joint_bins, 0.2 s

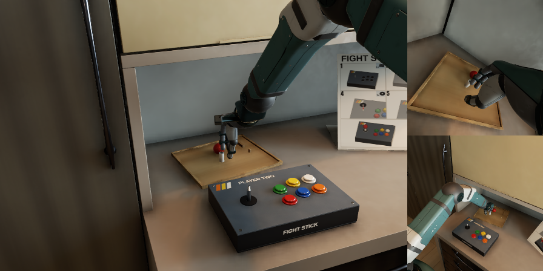R joints 18 59 77 2 10, 747 -205 66, 12 7 -99, 89 -44 8, 28, tips 15 25 124, 24 68 125, 6 69 125. Torso joints 616. Camera 78 362 519, 73 -53 -42, -60 -80 -4

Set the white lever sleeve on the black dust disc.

129 139 110 134 129 76 128 128 128 128 128 128 128 128 128 128
